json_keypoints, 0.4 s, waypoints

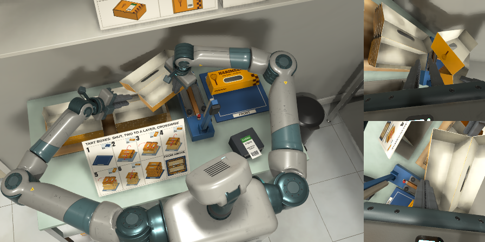R 636 -31 313, 12 7 -99, 87 47 13, 1. L 674 175 250, 38 -68 -63, 31 -55 78, 22. Base. Camera -165 203 1578, 45 -15 -88, -26 -97 3
{"right": {"points": [622.5, -38.8, 432.1, 627.3, -35.5, 311.8, 645.6, -25.8, 314.6]}, "left": {"points": [628.5, 256.2, 325.5, 680.5, 163.2, 266.4, 667.7, 186.2, 233.7]}, "base": [0.0, 0.0, 0.000]}

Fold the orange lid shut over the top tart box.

{"right": {"points": [623.1, -39.4, 431.9, 628.2, -35.9, 311.7, 645.7, -26.6, 314.4]}, "left": {"points": [675.4, 226.7, 351.9, 726.8, 129.0, 300.3, 715.3, 150.1, 265.9]}, "base": [0.0, 0.1, 0.000]}
